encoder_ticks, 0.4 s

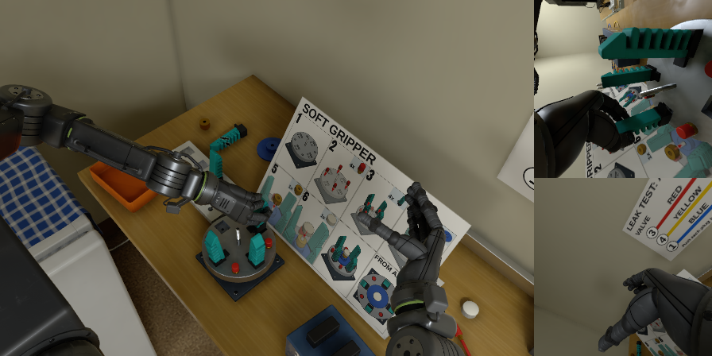R joints 8 53 3 117 107 -31 62, 515 -230 443, 17 97 17, 98 -15 -15, 81, tips 13 -10 103, 18 89 104, 3 90 105, -11 90 102, -24 88 86. L joints 52 43 -83 109 17 -28 -20, 525 41 151, 80 -4 -60, 7 100 2, 18, tips 12 -24 104, 20 -55 105, 5 -55 105, -9 -36 47, -19 -35 43. Torso joints 919. Base. Camera 118 -403 998, 43 45 -78, 72 -69 0
2144,2654,2084,3374,3262,1696,2754,81,13,-10,103,18,89,104,3,90,105,-11,90,102,-24,88,86,2636,2537,1105,3294,2242,1725,1825,18,12,-24,104,20,-55,105,5,-55,105,-9,-36,47,-19,-35,43,919,0,0,2048

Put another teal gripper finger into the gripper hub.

2145,2654,2084,3373,3262,1696,2754,81,13,-10,103,18,89,104,3,90,105,-11,90,102,-24,88,86,2622,2542,1118,3295,2235,1738,1838,3,14,-44,97,19,-44,102,5,-46,102,-9,-36,47,-18,-35,42,919,0,0,2048
